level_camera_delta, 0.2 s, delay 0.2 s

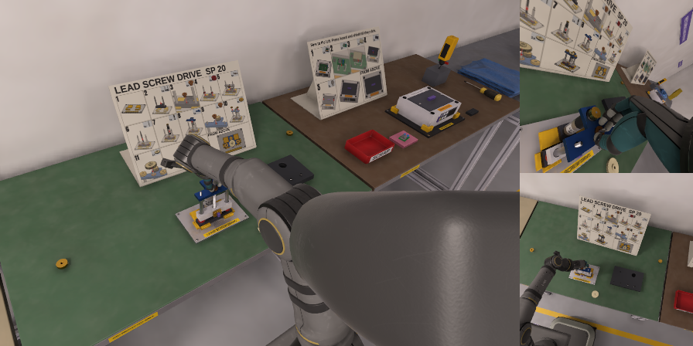R -62 657 679, 1 100 0, 40 -1 92, 13, tips 14 29 103, 19 55 105, 5 55 104. Base. Camera 788, 6 66 75, 100 -9 0

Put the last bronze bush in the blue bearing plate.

R481468491500492500511t499491501i501503500m500503501
